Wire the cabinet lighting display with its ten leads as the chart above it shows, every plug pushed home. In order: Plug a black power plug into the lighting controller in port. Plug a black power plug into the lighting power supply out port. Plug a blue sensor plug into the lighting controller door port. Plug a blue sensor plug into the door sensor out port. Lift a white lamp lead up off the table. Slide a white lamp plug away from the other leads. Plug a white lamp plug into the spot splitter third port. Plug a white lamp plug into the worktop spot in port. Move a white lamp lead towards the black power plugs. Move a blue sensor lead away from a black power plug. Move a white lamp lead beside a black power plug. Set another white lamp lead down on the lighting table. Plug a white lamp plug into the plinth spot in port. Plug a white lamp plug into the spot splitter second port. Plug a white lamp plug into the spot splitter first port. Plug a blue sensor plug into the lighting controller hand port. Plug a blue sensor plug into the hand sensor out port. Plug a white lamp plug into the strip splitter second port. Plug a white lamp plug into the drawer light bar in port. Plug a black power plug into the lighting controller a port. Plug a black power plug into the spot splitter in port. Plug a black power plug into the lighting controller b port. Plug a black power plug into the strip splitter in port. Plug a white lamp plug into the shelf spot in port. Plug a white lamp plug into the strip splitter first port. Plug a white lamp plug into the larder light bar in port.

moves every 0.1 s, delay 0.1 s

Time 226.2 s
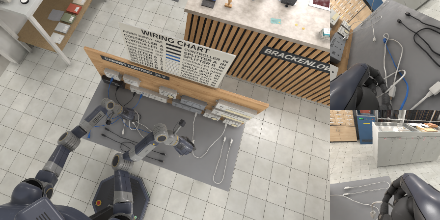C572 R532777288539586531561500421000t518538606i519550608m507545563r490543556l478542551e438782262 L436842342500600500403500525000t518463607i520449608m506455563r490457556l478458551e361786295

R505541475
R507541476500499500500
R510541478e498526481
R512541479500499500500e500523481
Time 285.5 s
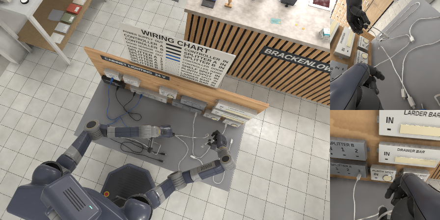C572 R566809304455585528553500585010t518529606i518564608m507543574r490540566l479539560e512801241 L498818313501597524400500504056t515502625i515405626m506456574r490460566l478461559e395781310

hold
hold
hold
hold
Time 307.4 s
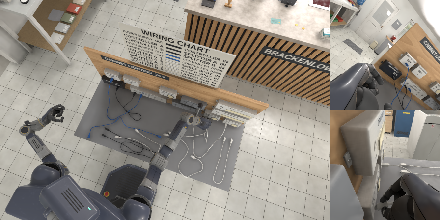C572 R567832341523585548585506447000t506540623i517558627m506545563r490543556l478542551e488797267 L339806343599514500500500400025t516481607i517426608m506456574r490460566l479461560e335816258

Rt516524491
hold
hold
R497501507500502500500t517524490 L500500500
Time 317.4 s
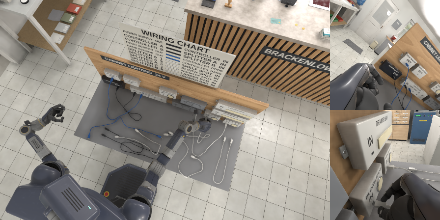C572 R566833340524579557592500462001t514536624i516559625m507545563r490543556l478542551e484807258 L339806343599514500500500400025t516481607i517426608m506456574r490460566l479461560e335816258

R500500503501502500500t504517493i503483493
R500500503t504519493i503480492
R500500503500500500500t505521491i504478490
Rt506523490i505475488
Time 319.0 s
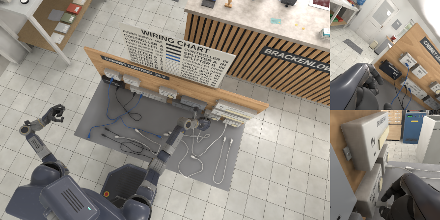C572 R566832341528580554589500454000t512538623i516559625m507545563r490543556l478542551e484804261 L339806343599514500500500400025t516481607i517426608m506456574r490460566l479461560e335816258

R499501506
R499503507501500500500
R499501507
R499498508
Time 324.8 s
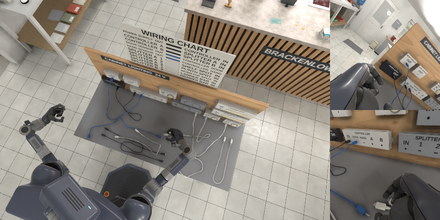C572 R502842315437577510515500599019t515523624i515571625m506544574r490540566l479539559e478821231 L339806343599514500500500400025t516481607i517426608m506456574r490460566l479461560e335816258

hold
R499503503500499500500
R499507507500498500500t500501500
R499509505t500507499i501494499m500500499
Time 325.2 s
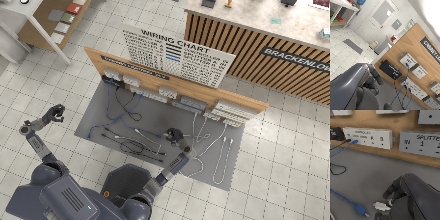C572 R501844316437577509514500599019t515523624i515571625m506544574r490540566l479539559e479821232 L339806343599514500500500400025t516481607i517426608m506456574r490460566l479461560e335816258

R500511501500499500500t500504500i500497500m500499500
R500510499t500504499i501496499m500499500
R501507498t500511497i501489497m500500498r500501498l500500498
R500504498t500502500i500498500m500501500r500501500l500499500
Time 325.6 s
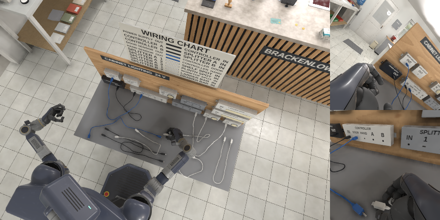C572 R501848317437577508513500599009t515530623i516565624m506543574r490540565l479540559e479821232 L339806343599514500500500400025t516481607i517426608m506456574r490460566l479461560e335816258

Rt501509498i501492498m500501498r500501499l500500499
Rt501514496i502487496m500500497r500500497l501500498
Rt499498501i499501501m500500501r500500501l501500501
Rt499497501i499503501
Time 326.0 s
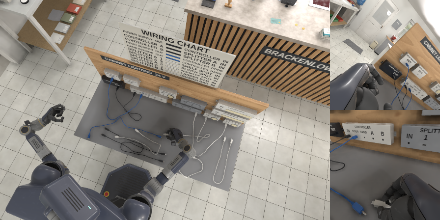C572 R501848317437577509513500599001t516536622i516560624m506543571r490541563l479539557e479821232 L339806343599514500500500400025t516481607i517426608m506456574r490460566l479461560e335816258

Rt500507498i501493498m500500501r500500501l500500501
Rt501516495i503483494m500500497r500500497l500500497
Rt500509497i501491497r500500497l501500497
Rt500506499i500495499m500500497r500500497l501501497
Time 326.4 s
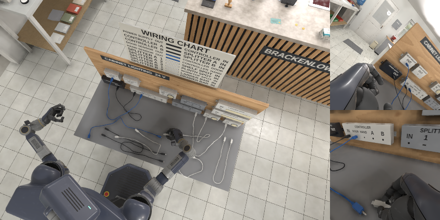C572 R501848317437577509513500599000t516536623i516559624m506543570r490540563l479539557e479821232 L339806343599514500500500400025t516481607i517426608m506456574r490460566l479461560e335816258

Ri500494499m500500497r500500497l501501498
Rm500500497l500500498
Rt500508497i501491497m500500497r500500497l500500498
Rm500500497r500501497l500500498
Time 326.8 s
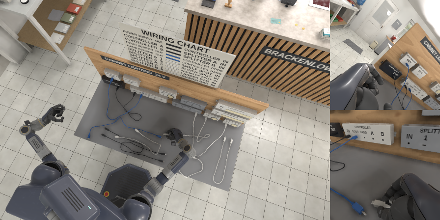C572 R501848317437577509513500599001t516536623i516560625m507544567r490540560l479540554e479821232 L339806343599514500500500400025t516481607i517426608m506456574r490460566l479461560e335816258

Rt500509497i501490497m500500497l500501498
Rt501511497i502490497m500500497r500501498l500501498
Rt501512496i502488496m500501498r500501498
R501494499500501500500t501514495i503486495l500501499
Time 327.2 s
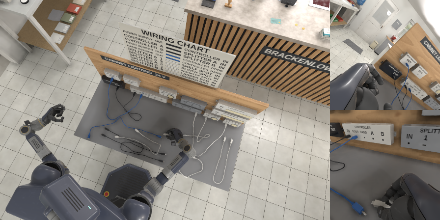C572 R501848317437577509513500599000t516536623i516559625m507544564r490541557l478541552e479821232 L339806343599514500500500400025t516481607i517426608m506456574r490460566l479461560e335816258

R500486499500503500500t501517494i503483494m500501499r500501499
R500481498500508500500i503483493r500501499
R500480497500514501500t501518494i502482493
R500480497501518501500t502518493
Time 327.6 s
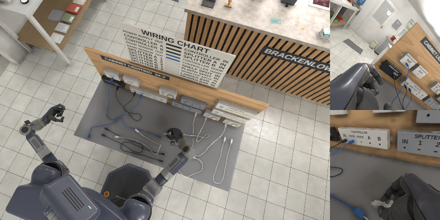C572 R501841317438577516525500597000t515537623i517559625m507545563r490543556l478541551e476822229 L339806343599514500500500400025t516481607i517426608m506456574r490460566l479461560e335816258

R500482498501519500500t502519493i502481492
R504485501500518500500
R508488504500518500500t502520492
R512491506500518500500i504480492
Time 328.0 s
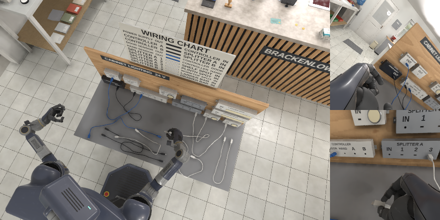C572 R503834318445577533552500586000t515537623i516559625m507545563r490543556l478541551e471823224 L339806343599514500500500400025t516481607i517426608m506456574r490460566l479461560e335816258

R513493507500518500500i504479491
R514495507500519500500t502521492
R514496508500519500500t503521491i502478490
R514496508501519500500
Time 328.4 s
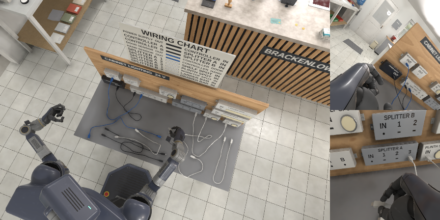C572 R510832322457577547574500568000t514537623i518559625m507545563r490543556l478541551e470824222 L339806343599514500500500400025t516481607i517426608m506456574r490460566l479461560e335816258

R513496508501518500500t504522491i502477490
R513498508500518500500t505522490i501477489
R514498508500519500500
R514498508500519500500
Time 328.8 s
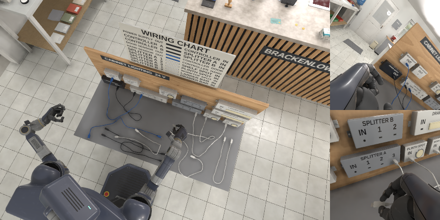C572 R516831327471577558590500545000t513538623i518559625m507545563r490543556l478541551e469823223 L339806343599514500500500400025t516481607i517426608m506456574r490460566l479461560e335816258

R514497509500519500500
R513498509500519500500
R513498509500519500500
R513498509500518500500
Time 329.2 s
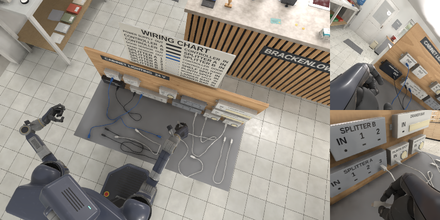C572 R523830331489577563598500517000t514537623i517559625m507545563r490543556l478541551e470823229 L339806343599514500500500400025t516481607i517426608m506456574r490460566l479461560e335816258

R513498510500518500500
R513499510500519500500
R513498510500519500500t507522491
R512498511500519500500
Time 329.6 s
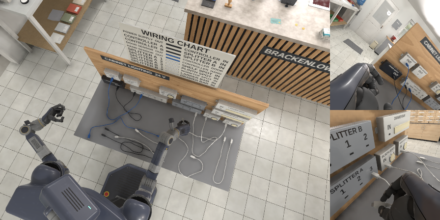C572 R529830336507577564599500490000t514537623i517559625m507545563r490543556l478541551e471820238 L339806343599514500500500400025t516481607i517426608m506456574r490460566l479461560e335816258

R511499513500519500500
R510500515500515500500
R509500516500511500500
R507501514500507500500
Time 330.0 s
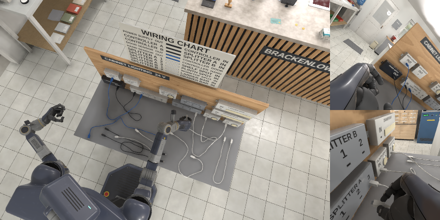C572 R534830343521577560594500467000t517537623i517559625m507545563r490543556l478541551e472814250 L339806343599514500500500400025t516481607i517426608m506456574r490460566l479461560e335816258

R505501512
R504500507t502523490i503478490
hold
hold
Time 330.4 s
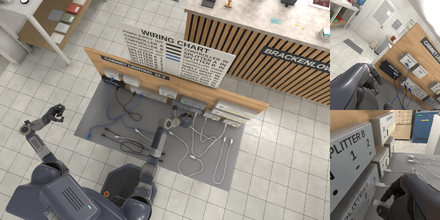C572 R536830347523577560594500465000t517537623i516559625m507545563r490543556l478541551e473812254 L339806343599514500500500400025t516481607i517426608m506456574r490460566l479461560e335816258

hold
R501500501500499498500
R501500503499498497500
R502500503
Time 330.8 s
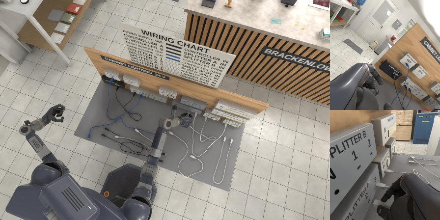C572 R536830348524577560594497466000t517537623i516559625m507545563r490543556l478541551e473812254 L339806343599514500500500400025t516481607i517426608m506456574r490460566l479461560e335816258

R502499503
R501500502
R501500501
R501499501
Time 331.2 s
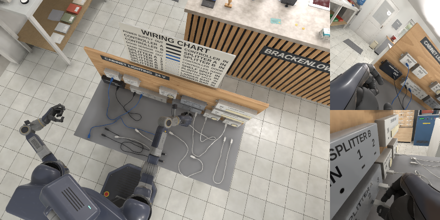C572 R536831349524577559594497466000t517537623i516559625m507545563r490543556l478541551e473811255 L339806343599514500500500400025t516481607i517426608m506456574r490460566l479461560e335816258

R501499502500501500500t501523490
R500500503
R500500503500501500500
hold
